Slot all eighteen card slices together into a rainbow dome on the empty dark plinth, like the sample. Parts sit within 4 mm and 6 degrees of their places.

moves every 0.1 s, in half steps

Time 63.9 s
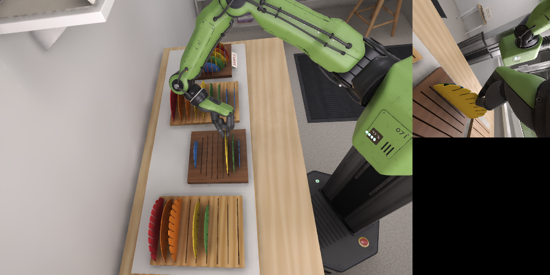C557 R485677362506583444599487492000t515539624i517552626m507544567r490542559e503587404

hold
hold
hold
R500502500
R500498500
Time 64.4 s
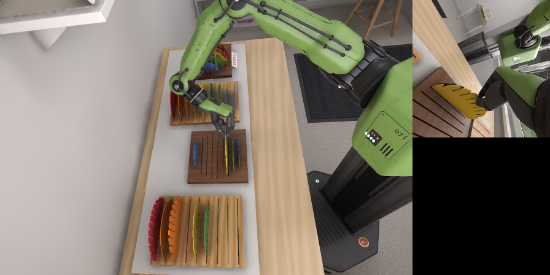C557 R485677362507583444599487492000t515539624i517552626m507544567r490542559e503588404

R500470498500500498500
R502440496500500494500
R502450498
R502480500
R500498500
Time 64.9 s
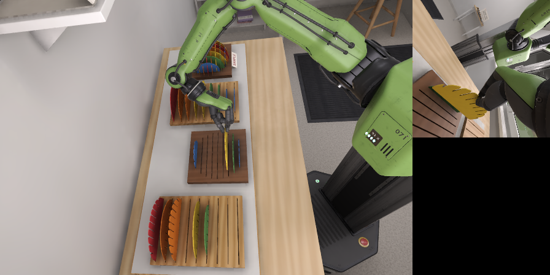C557 R485668361509582444598484492000t515539624i517552626m507544567r490542559e506584405

hold
hold
hold
hold
hold
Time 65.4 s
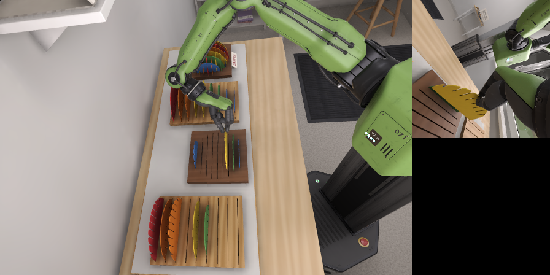C557 R485668361509582444598484492000t515539624i517552626m507544567r490542559e506584405

hold
R502508500e502512502
R502524500e502528502
R500538500500500500500e502540502
R498542500e502542502
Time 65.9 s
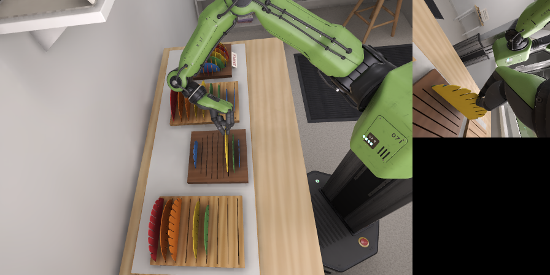C557 R486673361509582444598484492000t515539624i517552626m507544567r490542559e506589405

R500532500e502534502
R500516500t502507498e500518502
hold
hold
hold
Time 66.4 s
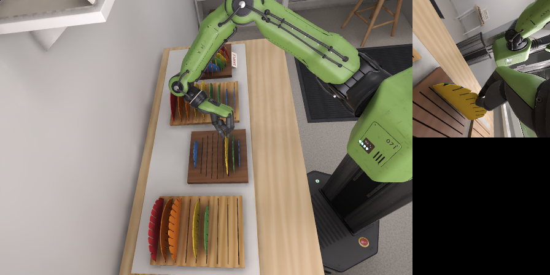C557 R485677361509582444598484492000t516539624i517552626m507544567r490542559e506593405

hold
R502502498
R502506498
R502508500
R500508500
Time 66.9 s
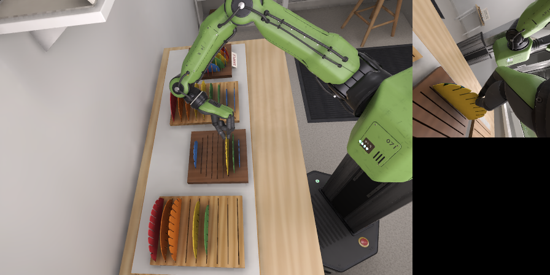C557 R486679361509582444598484492000t516539624i517552626m507544567r490542559e506594405

R500510500
R502510500500500502500
R502510498
R502508500
R500504500
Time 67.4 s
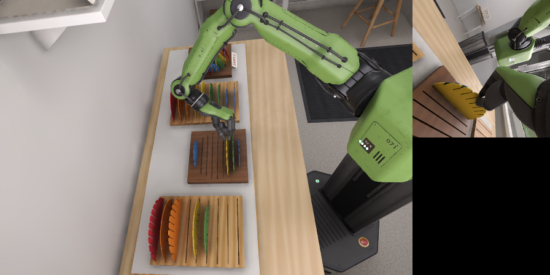C557 R486681361508582444599485492000t515539624i516552626m507544567r490542559e505595405

hold
hold
R500496500
R500488500
R500484500500500498500e504494504
R500486500
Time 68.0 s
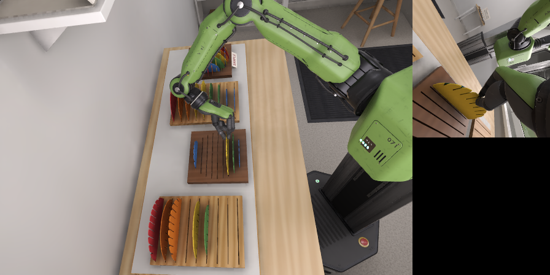C557 R486679361509582444599485492000t515540624i516552626m507544567r490542559e505593405

R500490500
hold
hold
hold
R500502500494498502500
R500504500492496504500
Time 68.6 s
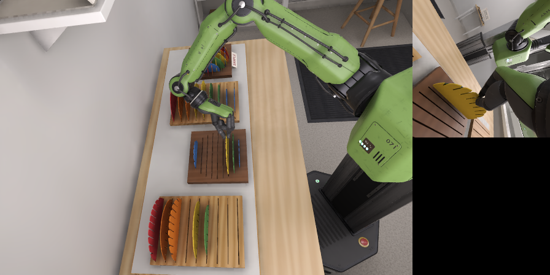C557 R486678361509582444598484493000t515540624i516552626m507544567r490542559e506594405

R500508500494498504500
R500510500
R502508500
R502508500
R502510500
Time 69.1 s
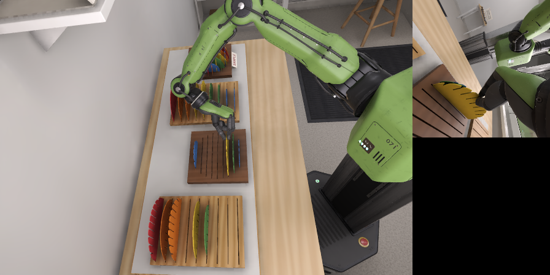C557 R486680361508580441599486494000t515540624i516552626m507544567r490542559e506595406

R500510500
R500504498500500502500
R500500498
hold
hold
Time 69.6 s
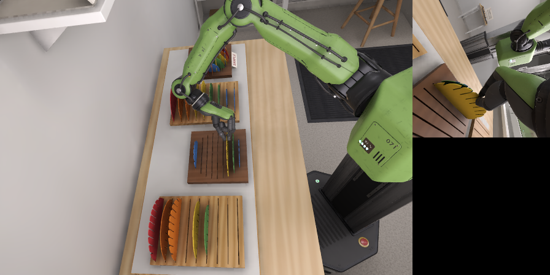C557 R486681361507580441599487494000t515540624i516552626m507544567r490542559e505595406

R498502504
R498504506498498500500
R498504508498498498500
R500502506
R500502502502500498500
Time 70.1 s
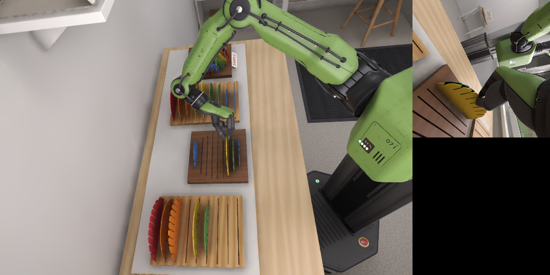C557 R485682362509579440599486495000t516540624i516552626m507544567r490542559e505597406

R500502498504500500500
R500504494506500500500
R502506490508500502500t501505499i501495499
R502508490506500502500t500502500i500498500
R500506492506500502500t500499500i500501500
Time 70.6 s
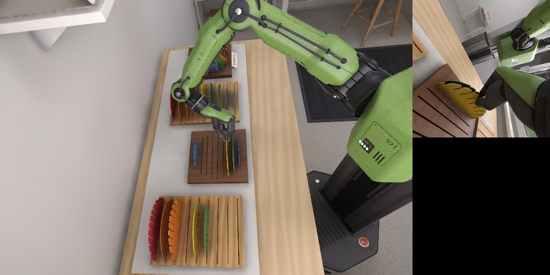C557 R485683361508582444599486495000t515539625i517552626m507544567r490542559e504596403

R500504496t500498500i499502500
R500500498t501497500i500503500
R500488500t500496500i499504500
R496472502500502498500t500495500i499507500m500500502r500499503
R486462511498506498500t499497500m500500505r500499505
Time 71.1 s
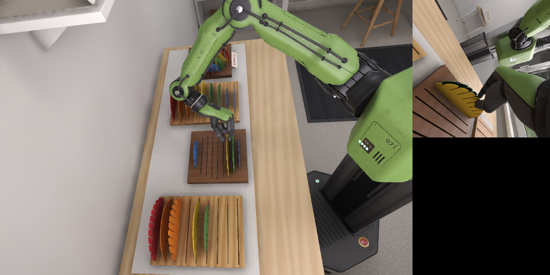C557 R485681361508583445599486494001t515534625i516557626m507544567r490542559e504594403

R473460525498512498500m500500505r500499505
R450472548500524500500m500499503r500499504
R433488572502534502500m500500502
R429496589502538502500m500500502
R437498594502538502500
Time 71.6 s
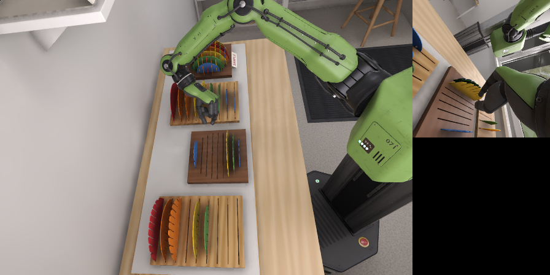C557 R471675375495583445595487471004t515533625i515561626m507543573r490540565e508599413

R448498598504538502500
R456498604504540500500
R466500609504540500500
R476502609504538498500
R488504603504536498500
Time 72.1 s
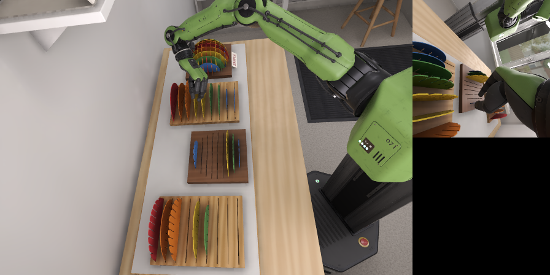C557 R459675407475585453576487436004t515533625i515561626m507543574r490540565e513610424

R495502590502532498500
R500502566502524498500
R502502542502514498500
R501502520502506500500
R498500506502502500500
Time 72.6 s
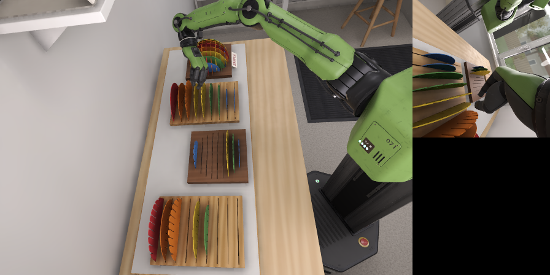C557 R459675420469586459565487425004t515533625i515561626m507543574r490540565e517615430

hold
hold
hold
B500500506
B500500516
B500500529
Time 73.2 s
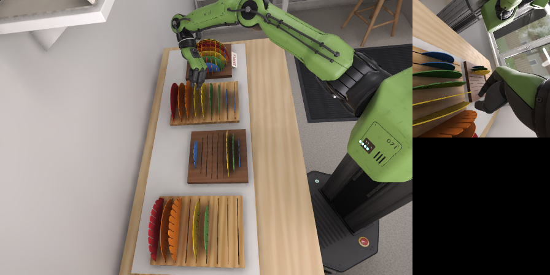C557 R457675418470586458566487426004t515533625i515561626m507543574r490540565e515615428

R498500494 B500500541
B500500551
B500500559
R500498498 B500500566
B500500573
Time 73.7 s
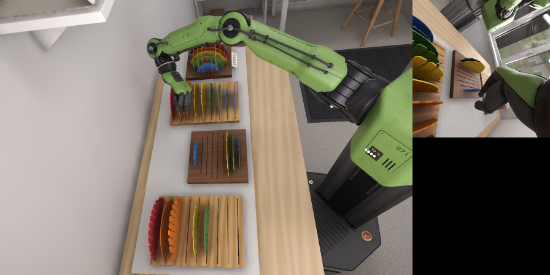C557 R445675391477586454578487438004t515533625i515561626m507543574r490540565e499615408

B500500577
B500500578
R502500498 B500500579
B500500578
B500500574
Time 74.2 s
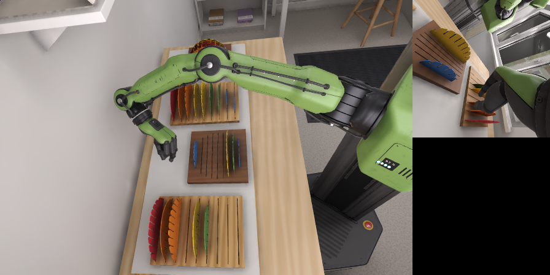C557 R436675343492586450592487463004t515533625i515561626m507543574r490540565e482615374

B500500569
B500500562
R500498502 B500500552
B500500543
B500500532
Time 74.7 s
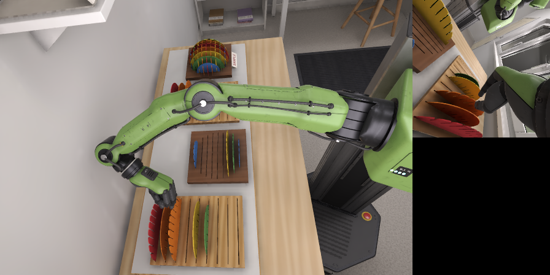C557 R439675303503586449598487485004t515533625i515561626m507543574r490540565e477615346

R500500502 B500500521
R500500504
R498500504
hold
hold
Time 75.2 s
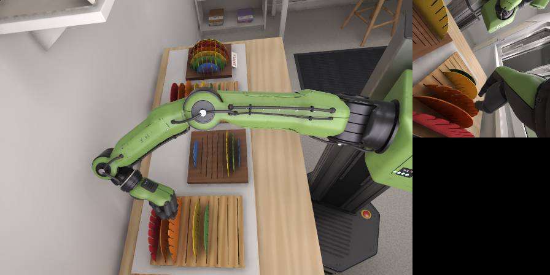C557 R441675295506586449599488490004t515533625i515561626m507543574r490540565e476615342

hold
hold
R502514500
R504528502502502500500
R504532502502502500500
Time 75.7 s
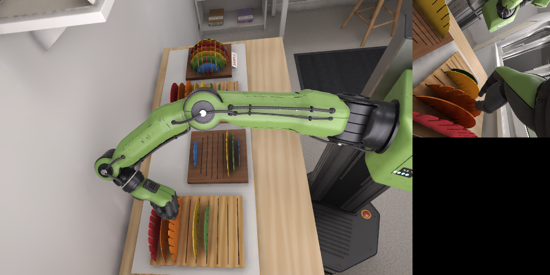C557 R441678296505586450599488490004t515533625i515561626m507543574r490540565e476616342

R502526500500502502500
R502516500500500502500
hold
hold
Rt501505500i501494500
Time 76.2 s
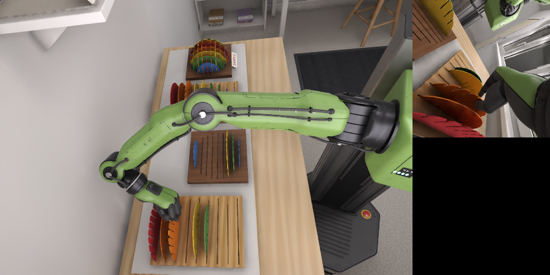C557 R441682296504586450599489489004t515533625i515561626m507543574r490540565e476617342

Rt500506500i501493500
Rt500506500i501493500
Rt500505500i501494499
Rt500505500
Rt501505498i501493498m500500499
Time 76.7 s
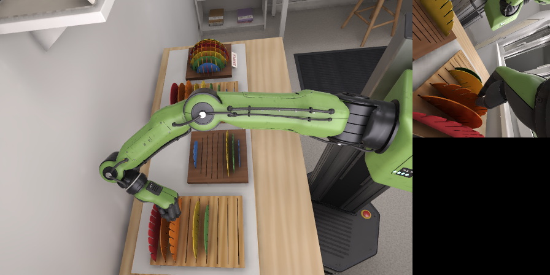C557 R441682296504586450599489489000t515540625i517554626m507543574r490540565e476617342

Rt501506497i501492497m500500497r500500497
Rt500506497i501491497
Ri501493498m500500497r500500497
Rt501507498m500500497r500500497
R500492500m500500497e500492500
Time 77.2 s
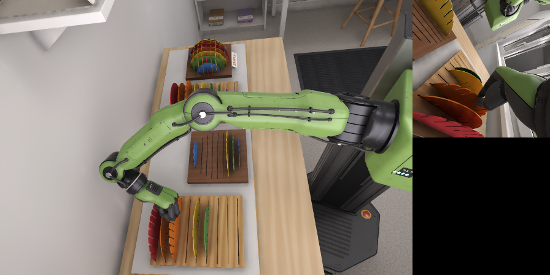C557 R441682296504586450599489489000t515539624i517552626m507543570r490540562e476617342

R500480500e500480500
R500466500m500501498r500501499e500466500
R502454500e500458500
R502444500e500452500
R502446500e500452500
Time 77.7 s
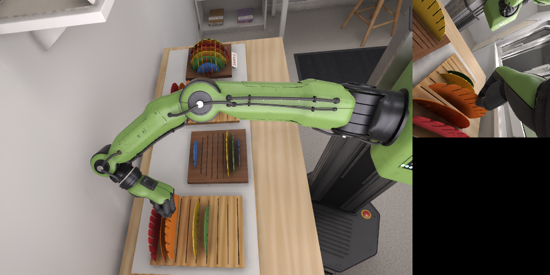C557 R441670296505586450599488489000t515539624i517551626m507544567r490541560e476608342

R502450500e500454500
R502452500e500454500
R502452500e500454500
R502454500e500456500
R502456500e500456500
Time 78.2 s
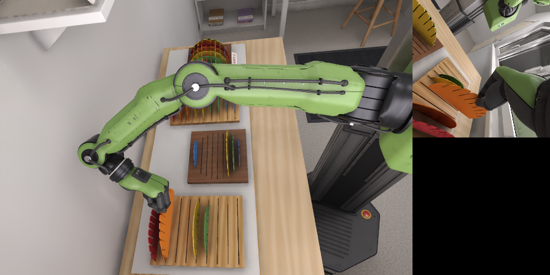C557 R441659296505586450599488489000t515539624i517551626m507544567r490541560e476595342

R502456500e500456500
R502456500e500456500
R500462500e500458502
R500476500e500468502
R502490500e500486502
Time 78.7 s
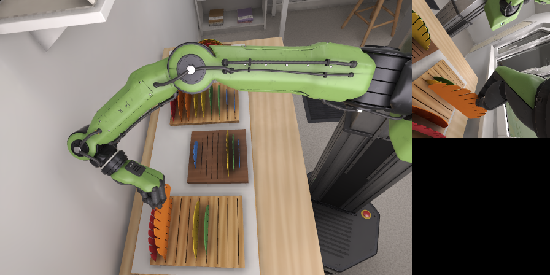C557 R441649296504586450599489489000t515539624i517551626m507544567r490541560e476584342

R500498500
hold
R500498500
hold
hold
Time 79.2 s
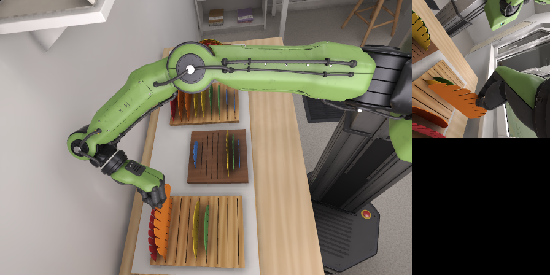C557 R441649296504586450599489489000t515539624i517551626m507544567r490541560e476584342

B500500494
B500500484
B500500470
R500500504 B500500459
R500500506 B500500449
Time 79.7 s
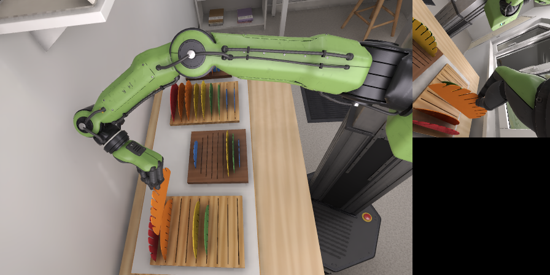C557 R439649308501587450598489482000t515539624i517551626m507544567r490541560e477584352

B500500440
R500498502 B500500433
R500498502 B500500427
B500500424
B500500422
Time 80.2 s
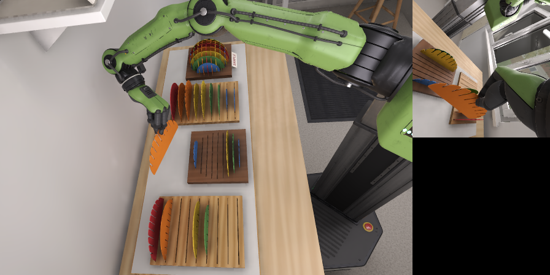C557 R438649357487586452589489455000t515539624i517551626m507544567r490541560e485584384

R500498500500502500500 B500500421
B500500423
B500500427
B500500433
B500500441
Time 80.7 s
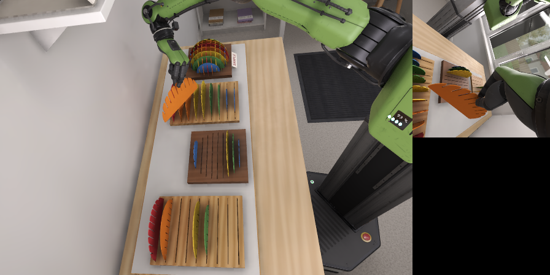C557 R450649402474586457573488432000t515539624i517551626m507544567r490541560e504584416

R500500496 B500500450
B500500460
B500500471
R500498496 B500500483
R498498494502498500500
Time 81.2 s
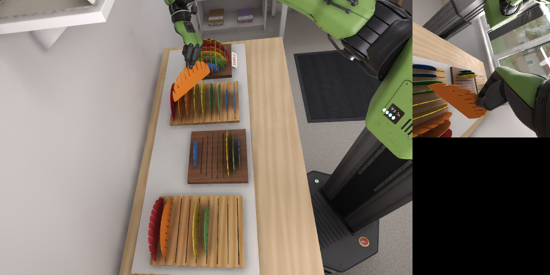C557 R458649419469586460564488424000t515539624i517551626m507544567r490541560e516584429

hold
hold
hold
hold
R499498484500494500500t502508498i501495499m500500499r500501499
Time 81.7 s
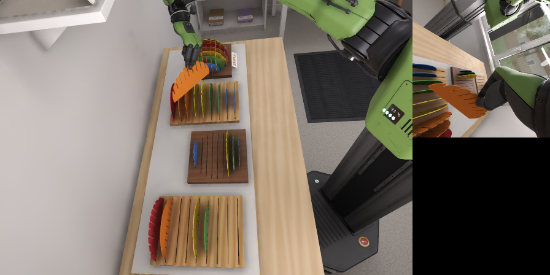C557 R458649418469587460565489425000t515539624i517551626m507544567r490541560e515584428

R499496462498488502500
R500492434498480502500
R503488414498472502500
R510488400496466502500
R518488395496464502500
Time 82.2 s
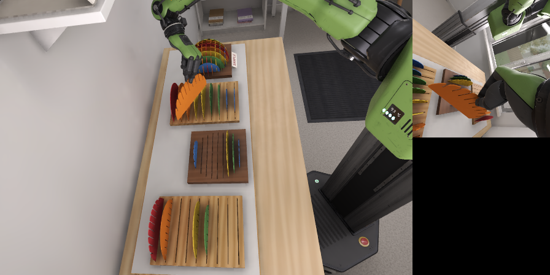C557 R459647400477585453580489441000t515539625i517551626m507544566r490542559e511577422

R528488395496464502500
R538488399496462502500
R546490402496462500500
R555492408496464500500
R557492420498466498500
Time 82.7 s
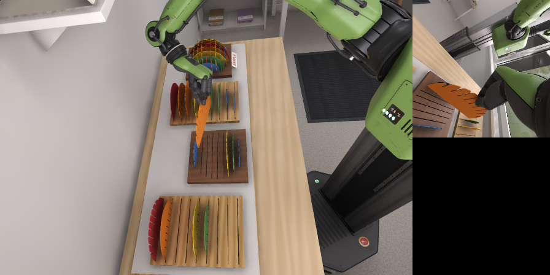C557 R472644370496584446596488474000t515539625i517551626m507544566r490542559e507566411

R556494436498470498500
R544496456498478498500
R531496473498486498500
R516498487
hold
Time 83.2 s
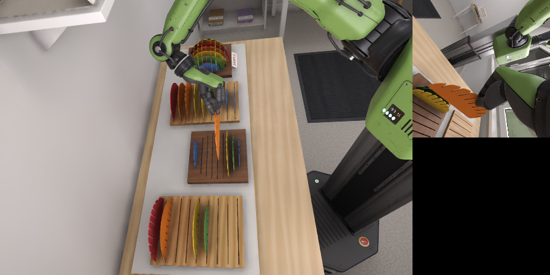C557 R481643361505583445599487489000t515539625i517551626m507544566r490542559e505560404

hold
hold
hold
R500506500e500508500
R500520500e500520498
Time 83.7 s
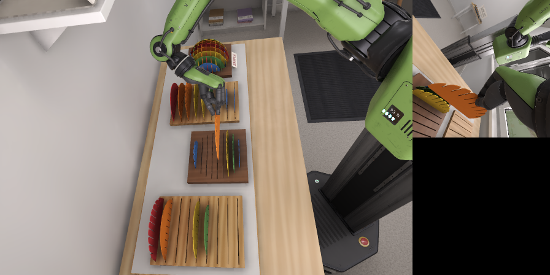C557 R481645361505583445598487489000t515539625i517551626m507544566r490542559e505561405

R500534500e500534498
R500546500e498542498
R500552500e496546498
R500546498e498544498
R500544498e500544498
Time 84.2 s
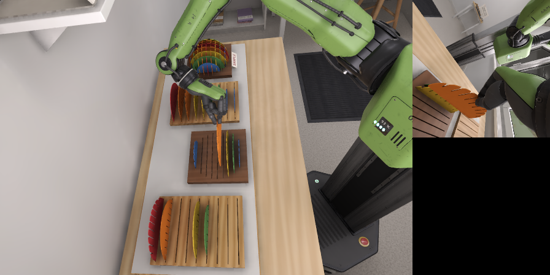C557 R481657361505583445599487489000t515539625i517551626m507544566r490542559e505572405

R500544498e500544498
R500546500e498544498
R500542500t500509497e500542498
R500540500e500540498
R500538498e500540498
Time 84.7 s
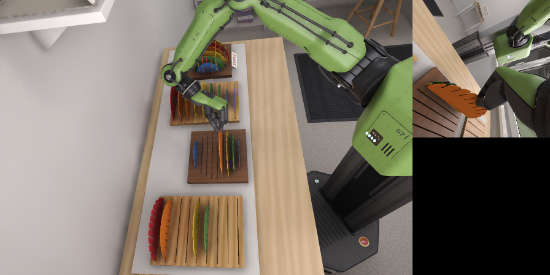C557 R481669361505583445598487489000t515539625i517551626m507544566r490542559e505584404

R500540498e500542498
R500536498e502542500
R500526500e502532500
R500512500e502516500
hold
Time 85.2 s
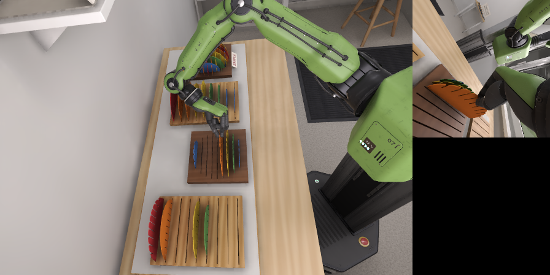C557 R481675361505583445598487489000t515539625i517551626m507544566r490542559e506593405

hold
hold
hold
R500504498
R502508498500502500500
